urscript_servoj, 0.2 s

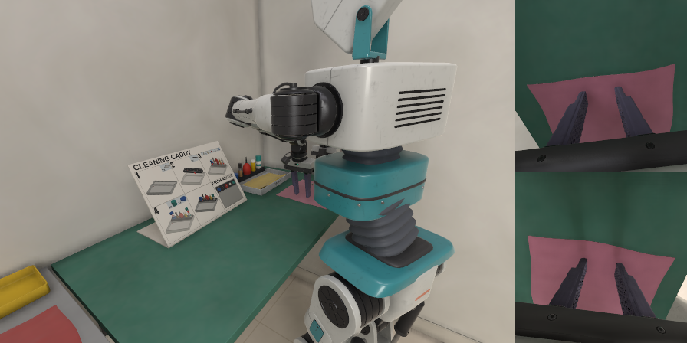R joints 81 47 -103 78 -81 69 -83, 506 -279 35, -6 16 -98, -93 -36 0, 46. L joints 89 -2 -115 81 -89 55 15, 432 -95 34, 6 -16 -99, 93 36 0, 46. Torso joints 386. Base. Camera -364 553 480, 84 -45 -32, -49 -87 -5
servoj([1.4182, 0.8178, -1.7903, 1.3613, -1.4222, 1.1981, -1.4477]) # right
rq_move(164) # right
servoj([1.5519, -0.0333, -2.0128, 1.4063, -1.5606, 0.9659, 0.2540]) # left
rq_move(164) # left
set_torso([0.386])
set_base([0.000, 0.000, 0.0000])

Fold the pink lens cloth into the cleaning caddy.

servoj([1.4176, 0.8158, -1.7913, 1.3598, -1.4243, 1.1972, -1.4466]) # right
servoj([1.5530, -0.0311, -2.0129, 1.4090, -1.5625, 0.9643, 0.2558]) # left
set_base([0.000, 0.000, -0.0001])
